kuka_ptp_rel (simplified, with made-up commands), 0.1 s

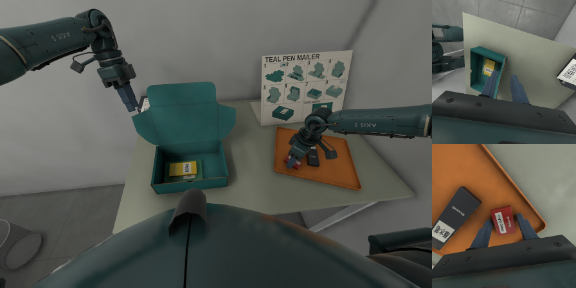R joints 89 61 -122 96 -94 58 -1, 429 -356 18, -1 0 -100, -61 79 1, 54. L joints 99 22 -105 46 -62 99 -64, 567 205 230, -29 -14 -95, 96 3 -29, 30. Torso joints 446. Base. Head -7 50. Camera 106 -9 549, 64 -8 -76, -12 -99 0

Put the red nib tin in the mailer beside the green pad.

R: PTP_REL {A1 -0.08, A2 -0.10, A3 -0.01, A4 -0.14, A5 0.04, A6 0.00, A7 -0.55}
R: GRIP(50.7)
